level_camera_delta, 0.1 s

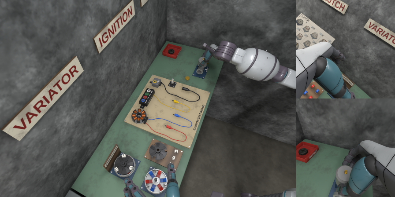R 297 820 871, -36 91 18, 46 1 89, 54, tips 22 19 153, 34 94 155, 9 94 154. L -33 606 137, -31 47 83, 94 3 34, 119, tips 21 13 152, 30 -130 154, 6 -130 154. Base. Camera 921, -5 81 58, 100 7 0

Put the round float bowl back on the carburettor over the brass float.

R502494499500500500502t500499500i500501500m500500500 L500500500 B500500500
